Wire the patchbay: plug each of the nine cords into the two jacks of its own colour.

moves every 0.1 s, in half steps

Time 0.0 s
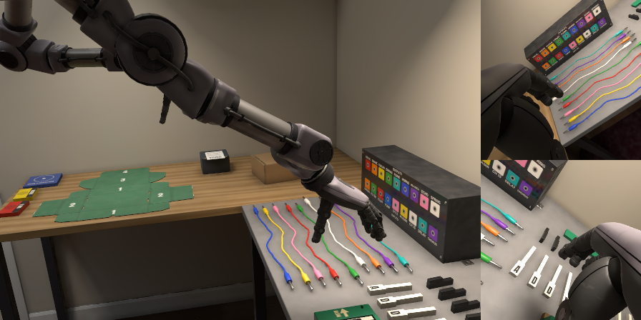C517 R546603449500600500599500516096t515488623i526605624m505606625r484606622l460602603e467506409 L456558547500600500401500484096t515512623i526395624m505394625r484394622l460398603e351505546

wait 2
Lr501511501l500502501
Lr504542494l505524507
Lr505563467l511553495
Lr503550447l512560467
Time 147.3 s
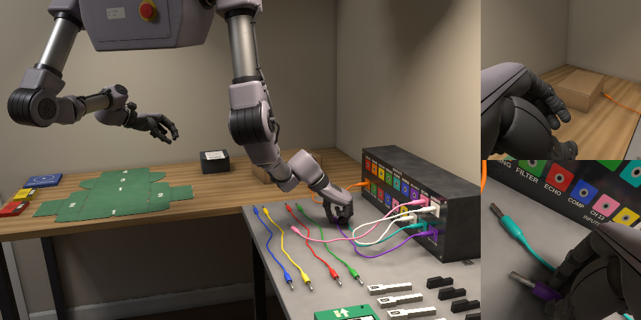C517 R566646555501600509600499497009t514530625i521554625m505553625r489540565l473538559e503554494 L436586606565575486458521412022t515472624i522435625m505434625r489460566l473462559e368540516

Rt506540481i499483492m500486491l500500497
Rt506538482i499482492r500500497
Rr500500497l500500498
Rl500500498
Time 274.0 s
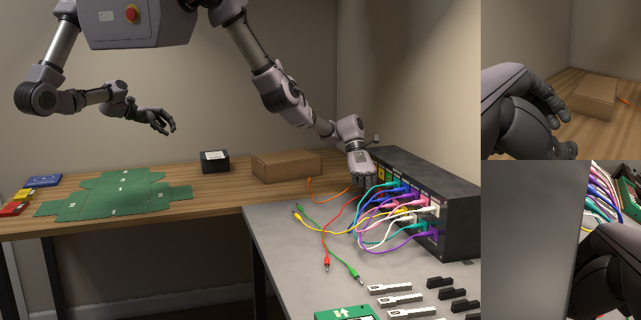C517 R593632571507600501506500400000t514539624i521554625m505552626r488543556l472540551e526548560 L429586637563575480449521417022t515472624i522435625m505434625r489460566l473462559e354540555

R500500500t502500498i501505499m500507498r500499505l501497506
Rt501490500i501511500m500513499r500497507l500499505
Rt501488501i501511501m500512500r500498507l500499505
Rt501488501
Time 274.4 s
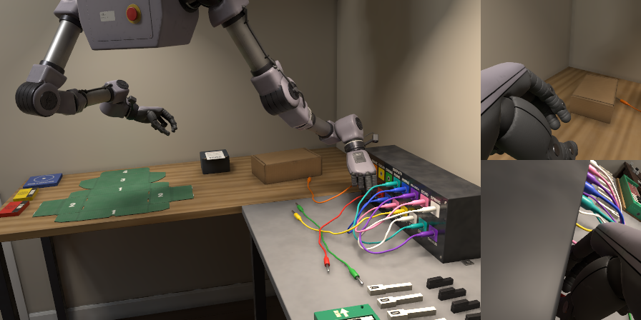C517 R594632571508600501506501400017t515531624i522564625m505564625r489540563l473538557e525549558 L430586637564575480449521417022t515472624i522435625m505434625r489460566l473462559e354540555

Rt500496500i500502500m500502500
Ri500499500m500499500l500500501
R498500499t500502500
hold
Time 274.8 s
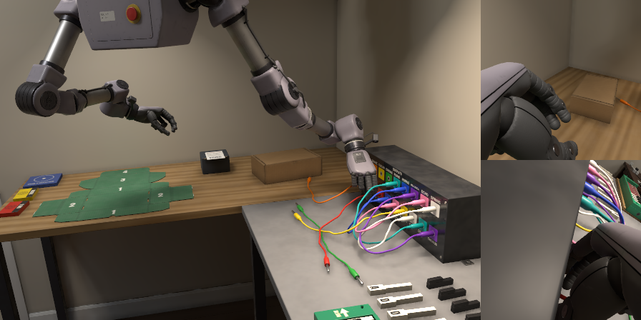C517 R593632571508600501506501400024t515527624i522566625m505566625r489540566l473538559e525549558 L430586637564575480449521417022t515472624i522435625m505434625r489460566l473462559e354540555

hold
hold
R497494501
R494484499
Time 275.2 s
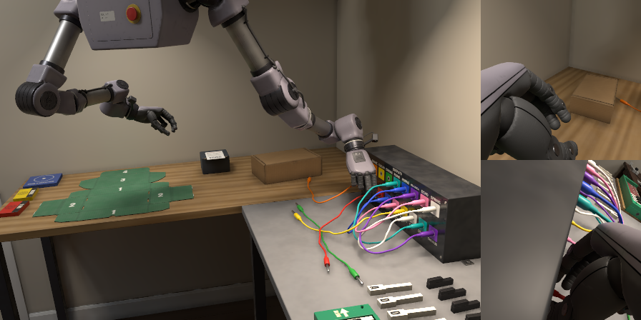C517 R593631571508600501506501400022t515528624i522565625m505565625r489540566l473538559e524549557 L430586637564575480449521417022t515472624i522435625m505434625r489460566l473462559e354540555

R486470496
R476458494500496500500
R456448492500484500500
R439444489498468499500
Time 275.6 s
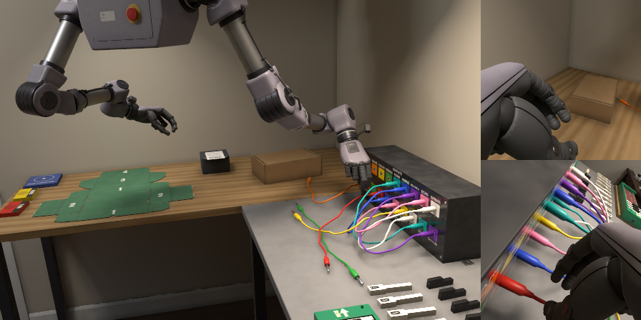C517 R586621570509600502514500401022t515528624i522565625m505565625r489540566l473538559e520551546 L430586638564575480449521417022t515472624i522435625m505434625r489460566l473462559e354540555

R422446483498446499500
R416454483500432500500
R408464480499422502500
R408478481499420502500
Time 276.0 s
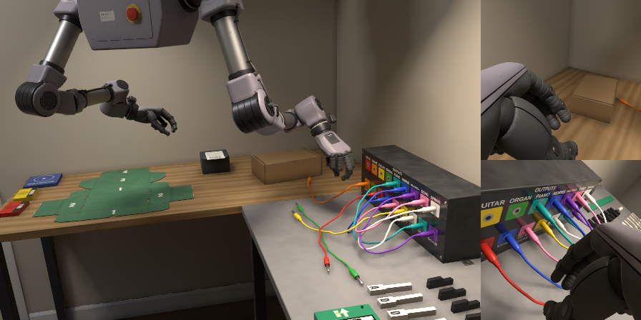C517 R568612567507600505559500420022t515528624i522565625m505565625r489540566l473538559e504552522 L430586637564575480449521417022t515472624i522435625m505434625r489460566l473462559e354540555

R406494481500418500500
R406508481501418498500
R410526480501418498500
R416542483500418500500
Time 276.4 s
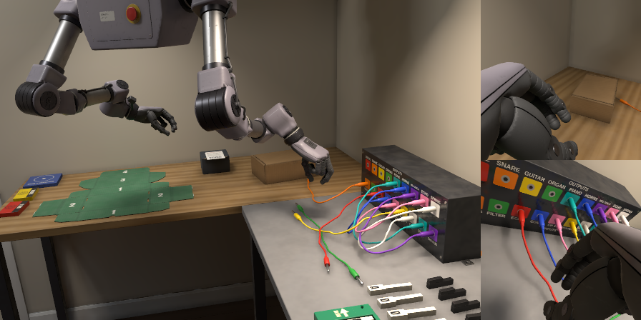C517 R550615563504600507594499465022t515528624i522565625m505565625r489540566l473538559e483546503 L430586637563575480449521417022t515472624i522435625m505434625r489460566l473462559e354540555

R432558486500422500500
R444572489502426501500
R460574491502444501500
R475568493502464501500
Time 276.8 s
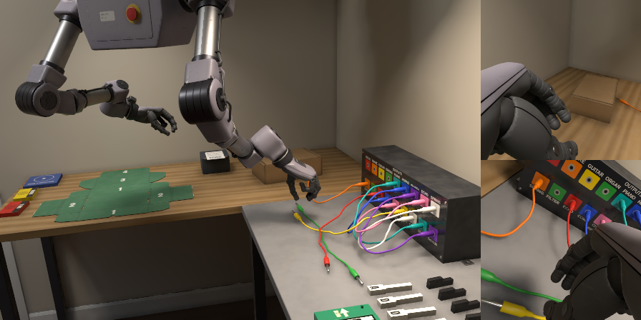C517 R539629560501600508599499510022t515528624i522565625m505565625r489540566l473538559e476540496 L430586637563575480449521417022t515472624i522435625m505434625r489460566l473462559e354540555

R486554498502480501500
R494534499
R498514499
hold
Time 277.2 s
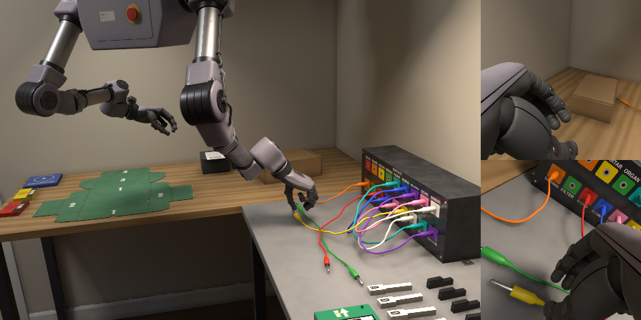C517 R538635560500600509599499516022t515528624i522565625m505565625r489540566l473538559e476541497 L430586637564575480449521417022t515472624i522435625m505434625r489460566l473462559e354540555

R500502500
hold
R499502502
R499508506500496500500
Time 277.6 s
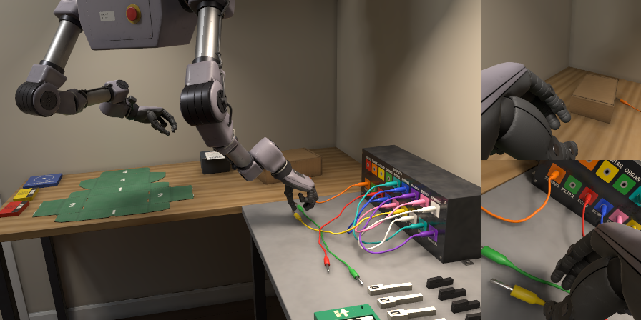C517 R538635560500600509599499516022t515528624i522565625m505565625r489540566l473538559e476541497 L430586637564575480449521417022t515472624i522435625m505434625r489460566l473462559e354540555

R499518513500492500500
R498530519500488500500
R498536519500486500500
R498536514500490500500
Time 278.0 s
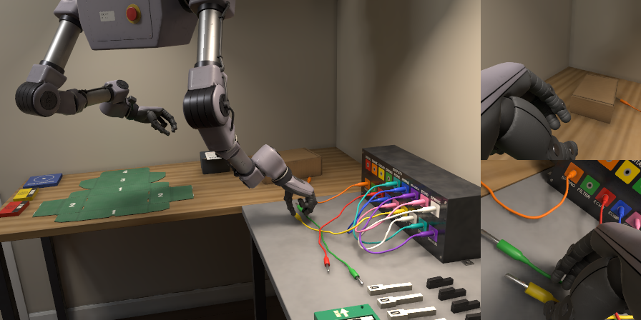C517 R537642564499600508597499524022t515528624i522565625m505565625r489540566l473538559e477544501 L430586637563575480449521417022t515472624i522435625m505434625r489460566l473462559e354540555

R499530506500494500500
R499524502
R500516500
hold
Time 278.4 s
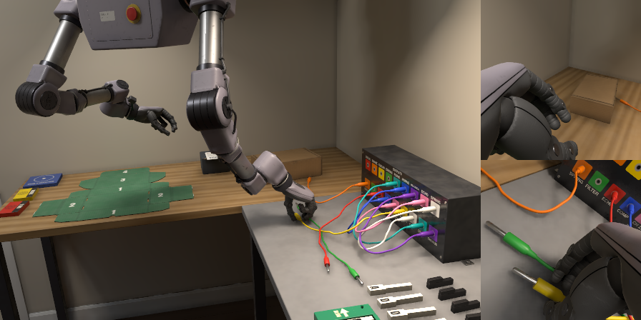C517 R537646565499600509597499526022t515528624i522565625m505565625r489540566l473538559e478546504 L430586637564575480449521417022t515472624i522435625m505434625r489460566l473462559e354540555

hold
Rt500502500i500496500m500498501
Rt500504500i499495500m500496501
Ri499494500
Rt500504500i499494499m500496500
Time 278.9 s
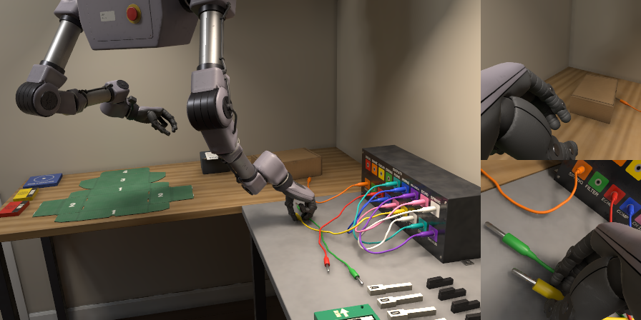C517 R538646565499600508597498526015t515531624i522561626m505562625r489540566l473538559e478546504 L430586637564575480449521417022t515472624i522435625m505434625r489460566l473462559e354540555

Rt500504500i499494499m500495500
Rt500499500i499495500
Ri500501500m500496500
Rt500498500i500500499m500496500
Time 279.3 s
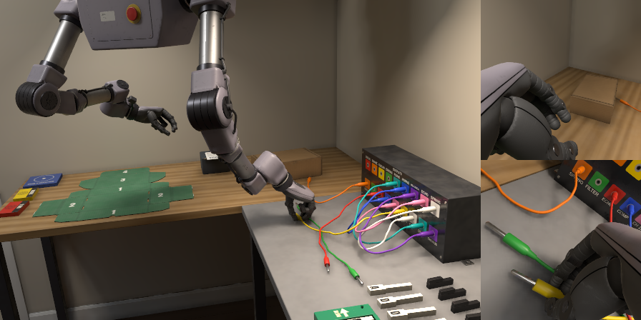C517 R538646565499600509597498526011t515532624i521558626m505558625r489540566l473538559e478546504 L430586637564575480449521417022t515472624i522435625m505434625r489460566l473462559e354540555

hold
Rm500501501
Rt501513496i499493498m500496498r500500499l500500499
Rt503526490i499487495m500490495r500500497l500500497
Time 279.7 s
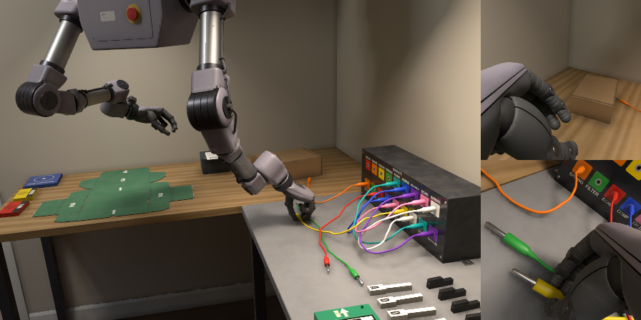C517 R538646565499600509597498526011t515531624i521558625m505556625r489540566l473538559e478546504 L430586637564575480449521417022t515472624i522435625m505434625r489460566l473462559e354540555

Rt504535484i499482493m500485492
Rt504532485r500500497
Ri499482492r500500497l500500498
Rl500500498
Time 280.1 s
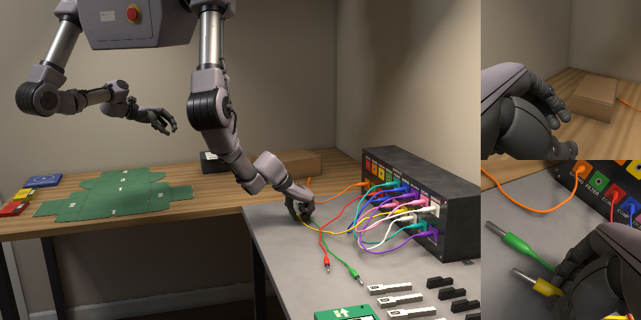C517 R537646565499600509597499526006t515535623i521557625m505555624r489540562l473538556e478546504 L430586637564575480449521417022t515472624i522435625m505434625r489460566l473462559e354540555

Rr500500497l500500498
Rl500501498
Rr500501497l500501498
R498500499
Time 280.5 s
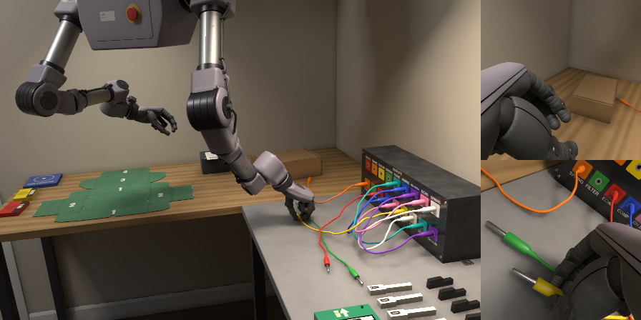C517 R537646565499600509597499526006t515535623i521557625m505555624r489540559l473539553e478546504 L430586637564575480449521417022t515472624i522435625m505434625r489460566l473462559e354540555

R498492499i498481492r500501498l500501498
R500476500500502500500
R502458501500506500500
R504442502500514500500m500485492r500501499l500501499
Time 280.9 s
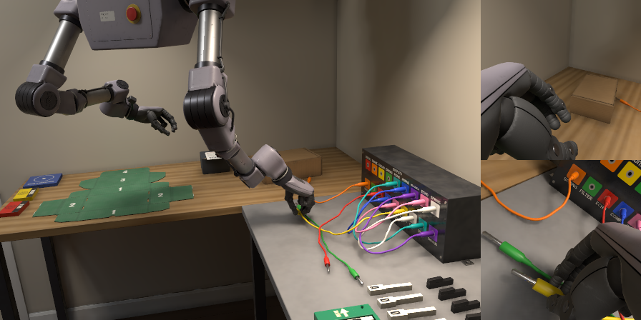C517 R538640565499600509597499523006t515535623i521557625m505555624r488541557l472540551e477544502 L430586637564575480449521417022t515472624i522435625m505434625r489460566l473462559e354540555

R506430501500528500500
R511424500500544500500
R516426503500556500500
R526428505500566500500
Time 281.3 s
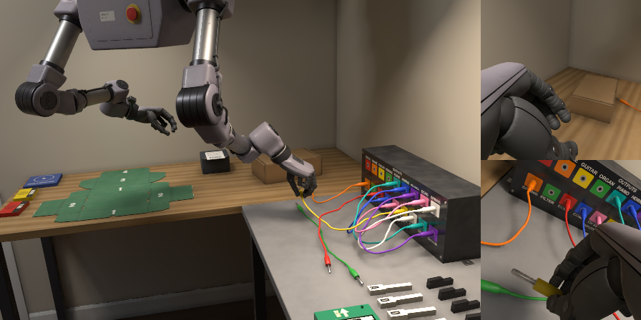C517 R540624565502600509600499490006t515535623i521557625m505555624r488542556l472540551e473543501 L430586637564575480449521417022t515472624i522435625m505434625r489460566l473462559e354540555

R534432506500570500500
R543436506497572501500
R551444507497572501500
R560452507498574499500
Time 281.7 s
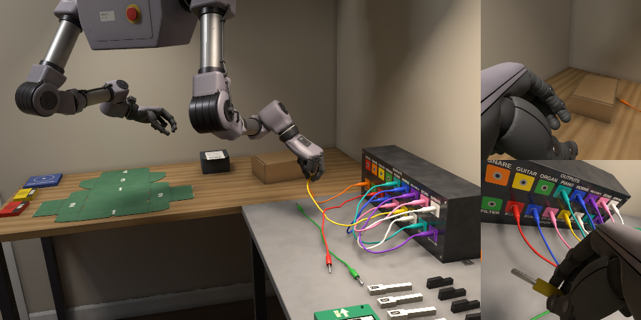C517 R549612566505600507582500442006t515535623i521557625m505555624r488542556l472540551e479549509 L430586637564575480449521416022t515472624i522435625m505434625r489460566l473462559e354540555

R568462508500574500500
R573474508500572500500
R577484508498572499500
R577498508497568501500
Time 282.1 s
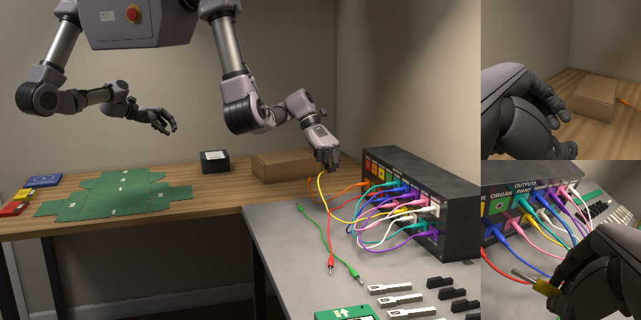C517 R564607567508600504543501410006t515535623i521557625m505555624r488542556l472540551e499553520 L430586637564575480449521416022t515472624i522435625m505434625r489460566l473462559e354540555

R578510510498560499500
R571522507500542500500
R557530505500524500500
R540528502
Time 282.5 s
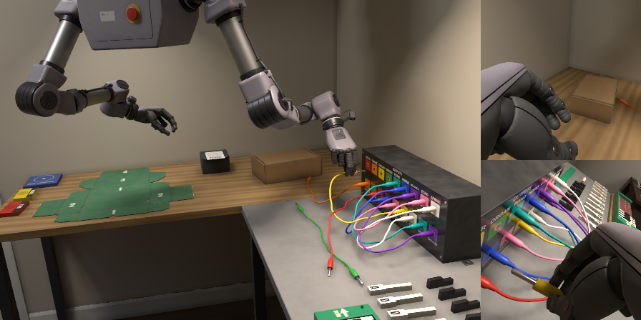C517 R578612569508600502517501401006t515535623i521557625m505555624r488542556l472540551e514552532 L430586637564575480449521416022t515472624i522435625m505434625r489460566l473462559e354540555

R523522503500504500500
R510514502
hold
hold
hold
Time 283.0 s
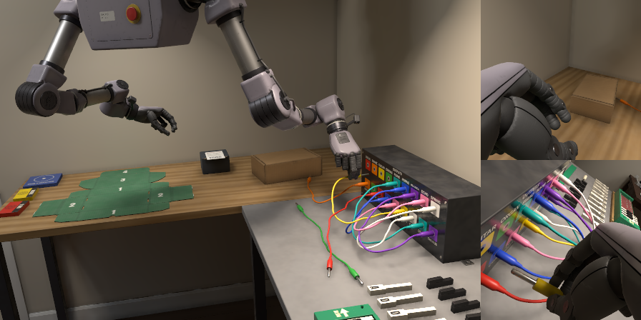C517 R580615569508600502516501401006t515535623i521557625m505555624r488542556l472540551e516552536 L430586637564575480449521417022t515472624i522435625m505434625r489460566l473462559e354540555

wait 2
R502500501
hold
Rt505530486i498480491r500501500
hold
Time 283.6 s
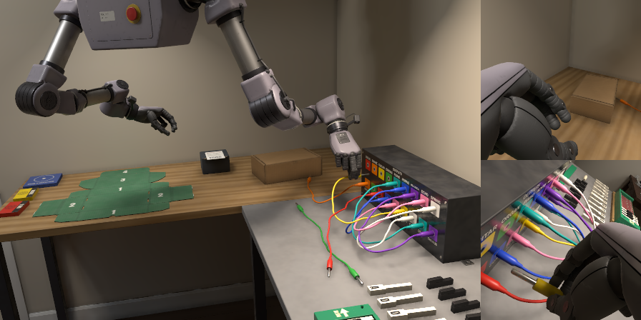C517 R580615569508600502516501401006t515535623i521557625m505555624r488542556l472540551e516552536 L430586637564575480449521417022t515472624i522435625m505434625r489460566l473462559e354540555

hold
R510498502
R521500503500502500500
R533500505500506500500
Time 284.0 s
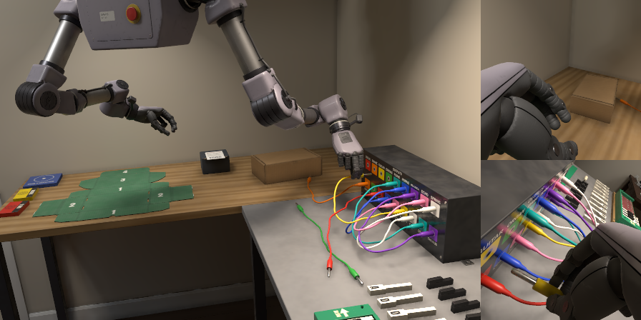C517 R583615570508600502515501401006t515535623i521557625m505555624r488543556l472540551e517551537 L430586637564575480449521417022t515472624i522435625m505434625r489460566l473462559e354540555

R537500505500506500500
R537498505500504500500
R533500505
R526500505
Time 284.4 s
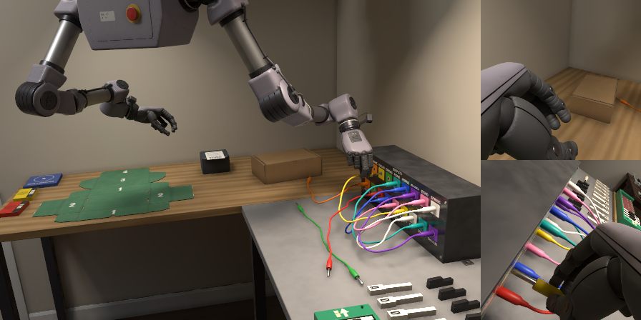C517 R590615571508600502513501401006t515535623i521557625m505555624r488543556l472540551e522550542 L430586637564575480449521417022t515472624i522435625m505434625r489460566l473462559e354540555

R522500505
R518498504
R514498502
R510498502
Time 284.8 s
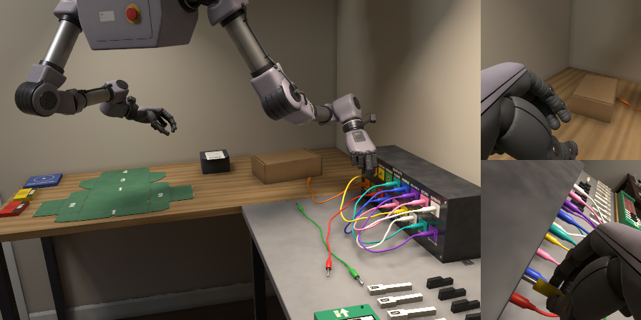C517 R592615571507600501513500401006t515535623i521557625m505555624r488543556l472540551e524549545 L429586637563575480449521417022t515472624i522435625m505434625r489460566l473462559e354540555

hold
R507496503
hold
Rt506534483i498478489m500484491
R510496502t506536481i498477488m500483490
Rt506537481
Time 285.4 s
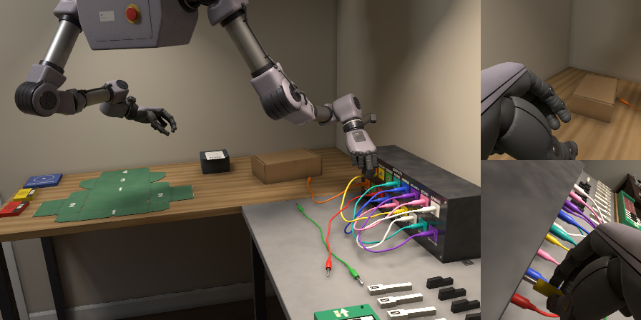C517 R593615571507600501513500401006t515535623i521557625m505555624r488543556l472540551e525549545 L429586637563575480449521417022t515472624i522435625m505434625r489460566l473462559e354540555

R513496501
R512494503t507537480i498477488m500482489
R509494504
hold
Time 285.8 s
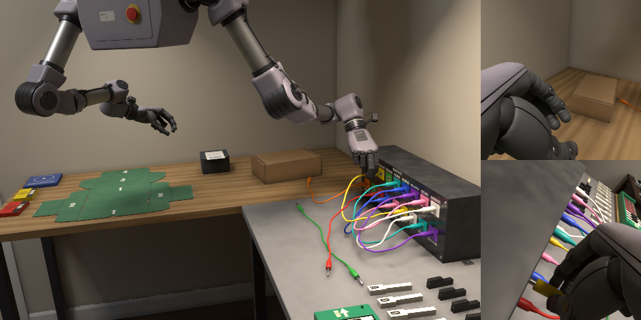C517 R594615571507600501512500401006t515535623i521556625m505555624r488543556l472540551e525549545 L429586637563575480449521417022t515472624i522435625m505434625r489460566l473462559e354540555

R509496504
R509498504
hold
hold
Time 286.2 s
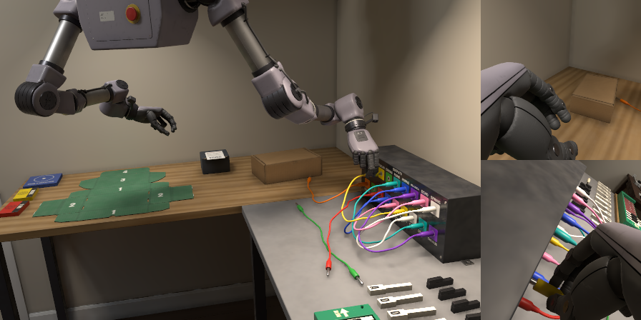C517 R594615571507600501512500401006t515535623i521556625m505555624r488543556l472540551e526548546 L429586637563575480449521417022t515472624i522435625m505434625r489460566l473462559e354540555

hold
R504500502
R502502501
R500502500
Rt505529488i499482492m500487493
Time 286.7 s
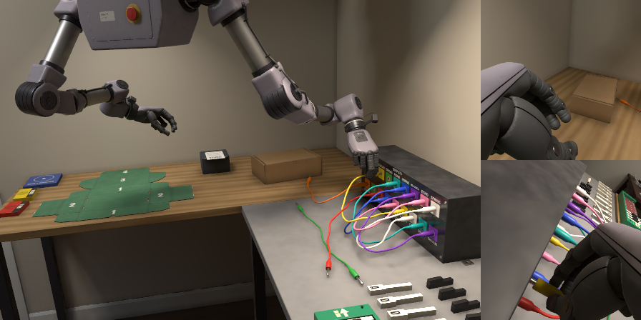C517 R594615571508600501513500401006t515535623i521556625m505555624r488543556l472540551e525549546 L430586637563575480449521417022t515472624i522435625m505434625r489460566l473462559e354540555

R502500501500500500500t501510497i499494498m500495498
Rt500499500i500501500m500501500
hold
Ri500501500
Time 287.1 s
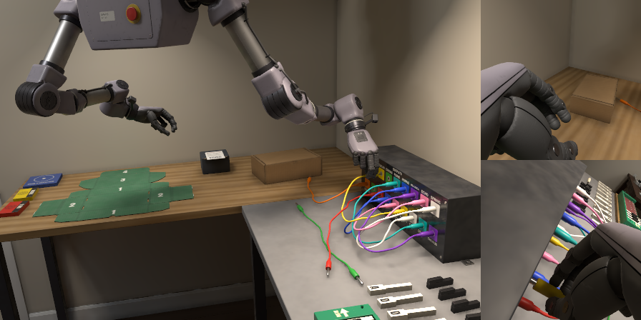C517 R594615571508600501512500401010t515532624i521559625m505557625r488543556l472540551e525549546 L430586637563575480449521417022t515472624i522435625m505434625r489460566l473462559e354540555

Rt500500499m500500499
Rt500498500i500502500m500503500
Rt500496500i501505500m500506500r500499503l500499502
Ri501505500m500507501r500499505l500499504
Rt500499501m500504501r500499505l500499504
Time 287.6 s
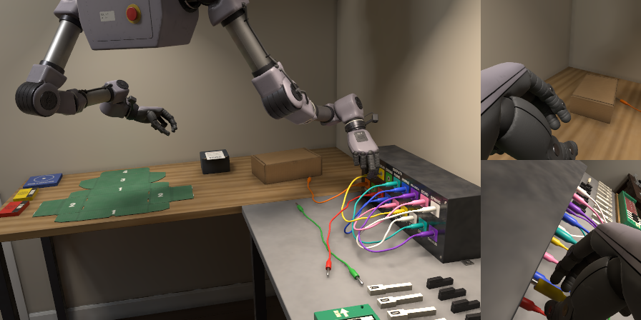C517 R594615571508600501513500401018t515529624i522563625m505562625r488542559l472539553e525549546 L430586637564575480449521417022t515472624i522435625m505434625r489460566l473462559e354540555

R496502498500502500500r500499505l500499505
R484502497500508500500m500501500r500499504l500499504
R471502496500512500500r500499504l500499504
R477502497501510498500r500499503l500499502
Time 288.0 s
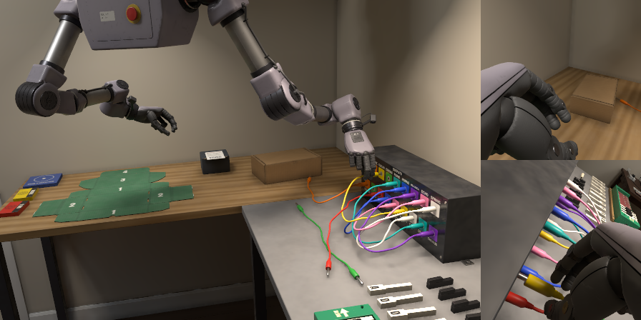C517 R591615571508600501508500400020t515530625i522564626m505564625r489541564l473538558e524549545 L430586637564575480449521417022t515472624i522435625m505434625r489460566l473462559e354540555

R492502499t500502500i500498500m500498500
Rt500506500i499494500m500495500
hold
Rt500505500i499494500m500495500
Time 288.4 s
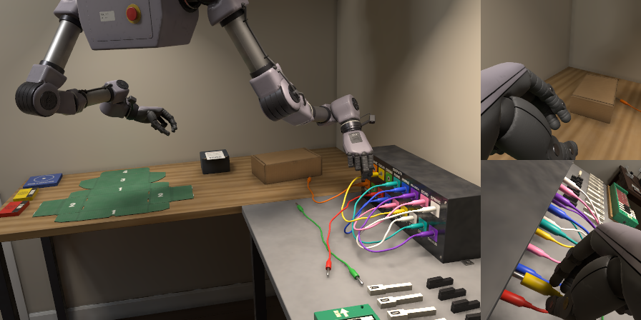C517 R590616571509600501506501400010t515535625i521559626m505560625r489540566l473538559e523549544 L430586637564575480449521417022t515472624i522435625m505434625r489460566l473462559e354540555

Rt500505500i499494500m500495500
Rt500505500i499494500m500495500
Rt500500499i500498500m500495500
Rt500500499i500499499m500495500
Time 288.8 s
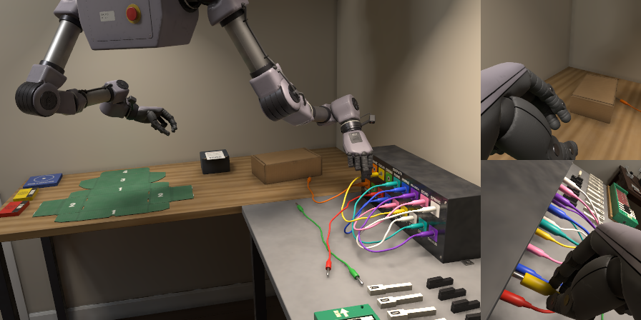C517 R590616571509600501506501400005t515535625i521556626m505555626r489540566l473538559e523549544 L430586637564575480449521417022t515472624i522435625m505434625r489460566l473462559e354540555

Rm500494499
Rm500494499
R499500502m500493500
Rt501508498i500496499m500496498
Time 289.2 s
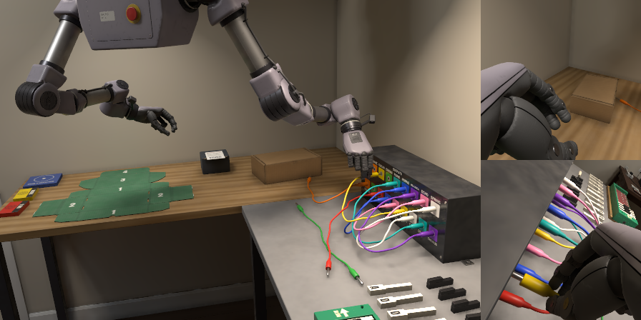C517 R590615570509600501506501400004t514534625i521555625m505552627r489540566l473538559e523549544 L430586637564575480449521417022t515472624i522435625m505434625r489460566l473462559e354540555

Rt503524491i499488495m500489493r500500498l500500498
Rt505538481i498480491m500482487r500500497
Rt507543475i498478489m500478485l500500497
Rr500500497
